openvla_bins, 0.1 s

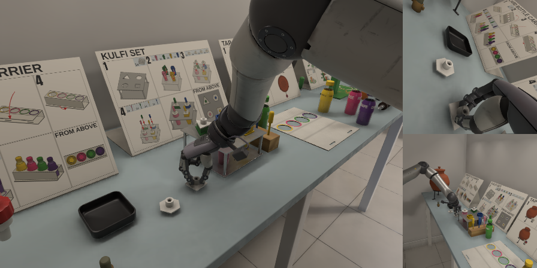R -15 105 615, -3 89 46, -99 -9 11, 12, tips 13 23 105, 20 47 106, 5 49 106, -8 34 55. Base. Camera 399, 2 -89 -46

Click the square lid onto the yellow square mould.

128 128 128 128 128 128 0 129 132 127 128 127 127 128 126 127 128 128 127 128 128 128
